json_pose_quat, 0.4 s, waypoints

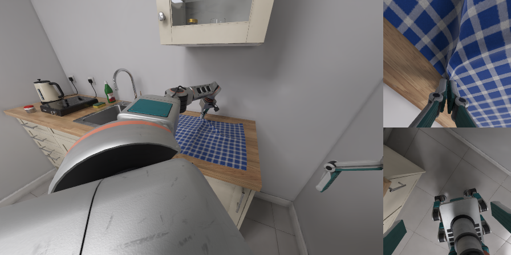R 416 44 1132, 0 0 -100, 0 -100 0, 144. L 538 877 948, -2 43 -90, -100 -4 0, 2. Camera 87 82 1391, 35 78 -51, 91 -41 0
{"right": {"position": [0.416, 0.044, 1.132], "rotation": [0.000, -1.000, 0.000, 0.001], "gripper": 0.144}, "left": {"position": [0.538, 0.877, 0.948], "rotation": [0.155, -0.704, 0.674, 0.159], "gripper": 0.002}}

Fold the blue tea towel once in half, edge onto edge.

{"left": {"position": [0.530, 0.876, 0.964], "rotation": [0.156, -0.705, 0.673, 0.161], "gripper": 0.001}}
